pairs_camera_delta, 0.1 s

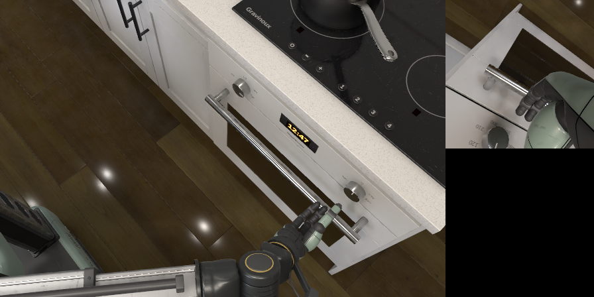R 217 129 827, 73 -65 21, -1 30 95, 58, tips 15 10 124, 21 83 126, 4 84 125, -12 84 122. Camera 1634, 0 -40 -92

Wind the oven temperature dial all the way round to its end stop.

position x=+21 y=-13 z=+10 rotation rx=-0.1 ry=+0.2 rz=+0.5 grip=+1 thumb thumb_x=+0 thumb_y=+0 thumb_z=+1 index index_x=+0 index_y=+0 index_z=+0 middle middle_x=+0 middle_y=+0 middle_z=+0 ring ring_x=+0 ring_y=+0 ring_z=+0
